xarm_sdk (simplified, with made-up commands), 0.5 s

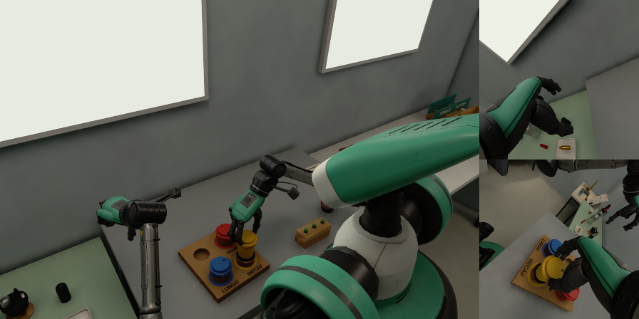R 364 -5 136, -1 0 -100, 13 99 0, 47, tips 15 12 125, 24 74 125, 6 74 125, -10 43 56, -22 42 51. L 588 262 212, 34 3 -94, -94 -7 -34, 80, tips 15 1 124, 24 -94 125, 7 -94 125, -10 -40 66, -22 -39 59. Base. Camera -85 537 852, 56 -63 -54, -73 -68 3
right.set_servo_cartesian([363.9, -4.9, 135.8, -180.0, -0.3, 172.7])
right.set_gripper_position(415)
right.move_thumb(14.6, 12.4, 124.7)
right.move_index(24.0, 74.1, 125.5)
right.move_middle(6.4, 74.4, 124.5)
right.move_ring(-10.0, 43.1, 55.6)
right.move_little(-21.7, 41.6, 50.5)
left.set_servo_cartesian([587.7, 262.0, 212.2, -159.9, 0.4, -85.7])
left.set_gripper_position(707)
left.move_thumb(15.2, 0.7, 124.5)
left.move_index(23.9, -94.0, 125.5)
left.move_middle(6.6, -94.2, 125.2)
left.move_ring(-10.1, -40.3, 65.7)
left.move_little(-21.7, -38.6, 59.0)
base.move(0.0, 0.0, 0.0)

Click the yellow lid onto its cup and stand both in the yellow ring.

right.set_servo_cartesian([363.9, -5.1, 137.6, -180.0, -0.4, 172.6])
right.set_gripper_position(284)
right.move_thumb(15.2, 25.6, 123.4)
right.move_index(23.5, 68.0, 124.1)
right.move_middle(6.3, 67.9, 122.8)
right.move_ring(-10.3, 42.6, 55.8)
right.move_little(-21.0, 40.8, 51.1)
left.set_servo_cartesian([587.7, 262.1, 212.1, -159.9, 0.4, -85.7])
left.set_gripper_position(708)
left.move_thumb(15.3, 0.6, 124.5)
left.move_index(23.9, -94.0, 125.4)
left.move_middle(6.6, -94.4, 125.2)
left.move_ring(-10.2, -40.4, 65.3)
left.move_little(-21.2, -38.5, 58.9)
